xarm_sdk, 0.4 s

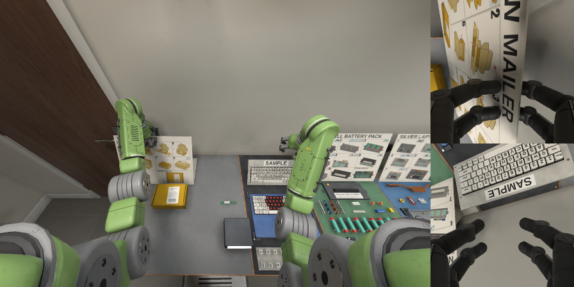R 541 -365 289, 44 -16 -88, 34 94 0, 46, tips 18 -31 147, 18 31 147, -18 31 146, -18 -30 147. L 640 331 237, 21 -1 -98, 98 -4 21, 6, tips 18 13 131, 18 -9 129, -18 -9 129, -18 13 131. Base. Camera 113 -1 816, 66 -1 -75, -1 -100 0
right.set_servo_cartesian([541.4, -365.0, 288.8, -179.9, 28.0, 160.2])
right.set_gripper_position(308)
right.move_thumb(18.1, -30.7, 146.5)
right.move_index(18.4, 31.0, 146.8)
right.move_middle(-18.4, 30.7, 146.5)
right.move_ring(-18.4, -30.2, 146.5)
left.set_servo_cartesian([639.9, 330.6, 236.7, 168.0, 0.0, 87.8])
left.set_gripper_position(40)
left.move_thumb(18.3, 13.0, 130.7)
left.move_index(18.4, -8.8, 128.8)
left.move_middle(-18.4, -8.9, 129.3)
left.move_ring(-18.4, 12.6, 131.3)
base.move(0.0, 0.0, 0.0)

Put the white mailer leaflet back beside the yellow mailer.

right.set_servo_cartesian([541.2, -365.1, 288.8, -180.0, 28.0, 160.1])
right.move_index(18.4, 30.7, 146.7)
right.move_ring(-18.4, -30.9, 146.4)
left.set_servo_cartesian([596.3, 332.2, 256.3, 167.8, 0.0, 87.7])
left.set_gripper_position(0)
left.move_thumb(18.3, 7.1, 126.7)
left.move_index(18.4, -2.8, 126.2)
left.move_middle(-18.4, -1.5, 126.4)
left.move_ring(-18.4, 0.4, 124.3)
base.move(0.1, 0.0, 0.0)
